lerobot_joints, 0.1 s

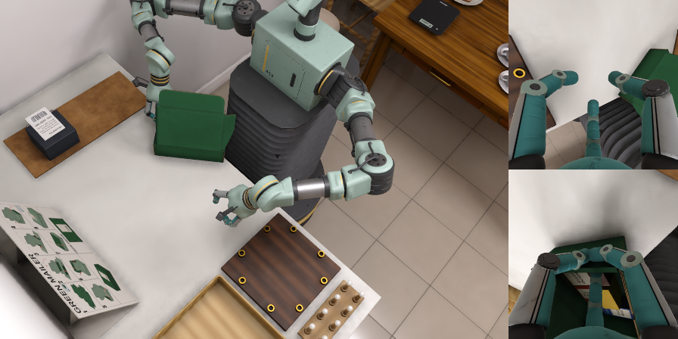R joints 74 64 -75 131 103 -93 -75, 425 -245 55, 25 20 -95, -96 20 -21, 4, tips 0 -10 144, 7 -3 140, -8 10 144. L joints 118 45 -120 93 -70 68 -54, 546 187 178, 10 -47 -88, 34 -82 47, 47, tips 0 32 147, 27 -16 147, -27 -16 147. Torso joints 262. Base. Camera 1044 561 1489, -43 -26 -86, -68 73 11
{"right_j1.pos": 73.7, "right_j2.pos": 64.0, "right_j3.pos": -75.5, "right_j4.pos": 131.0, "right_j5.pos": 103.3, "right_j6.pos": -93.0, "right_j7.pos": -75.4, "right_grip.pos": 3, "right_thumb_x.pos": 0.0, "right_thumb_y.pos": -10.0, "right_thumb_z.pos": 144.0, "right_index_x.pos": 7.3, "right_index_y.pos": -3.3, "right_index_z.pos": 140.4, "right_middle_x.pos": -7.5, "right_middle_y.pos": 9.6, "right_middle_z.pos": 144.1, "left_j1.pos": 118.3, "left_j2.pos": 45.1, "left_j3.pos": -120.1, "left_j4.pos": 93.0, "left_j5.pos": -70.0, "left_j6.pos": 68.3, "left_j7.pos": -53.7, "left_grip.pos": 33, "left_thumb_x.pos": 0.0, "left_thumb_y.pos": 31.5, "left_thumb_z.pos": 146.8, "left_index_x.pos": 27.2, "left_index_y.pos": -15.6, "left_index_z.pos": 146.8, "left_middle_x.pos": -27.3, "left_middle_y.pos": -15.8, "left_middle_z.pos": 146.7, "t1.pos": 261.8, "forward.pos": 0.0, "left.pos": 0.0, "turn_left.pos": 0.0}

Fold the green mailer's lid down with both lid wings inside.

{"right_j1.pos": 74.7, "right_j2.pos": 62.0, "right_j3.pos": -76.6, "right_j4.pos": 130.0, "right_j5.pos": 101.3, "right_j6.pos": -94.7, "right_j7.pos": -65.6, "right_grip.pos": 12, "right_thumb_x.pos": 0.0, "right_thumb_y.pos": 9.8, "right_thumb_z.pos": 131.1, "right_index_x.pos": -16.6, "right_index_y.pos": -8.4, "right_index_z.pos": 123.5, "right_middle_x.pos": 15.5, "right_middle_y.pos": -14.4, "right_middle_z.pos": 121.1, "left_j1.pos": 118.3, "left_j2.pos": 45.1, "left_j3.pos": -120.1, "left_j4.pos": 92.9, "left_j5.pos": -70.0, "left_j6.pos": 68.3, "left_j7.pos": -53.7, "left_grip.pos": 33, "left_thumb_x.pos": 0.0, "left_thumb_y.pos": 31.8, "left_thumb_z.pos": 146.9, "left_index_x.pos": 27.6, "left_index_y.pos": -15.8, "left_index_z.pos": 146.9, "left_middle_x.pos": -27.7, "left_middle_y.pos": -15.9, "left_middle_z.pos": 146.8, "t1.pos": 261.8, "forward.pos": 0.0, "left.pos": 0.0, "turn_left.pos": 0.0}
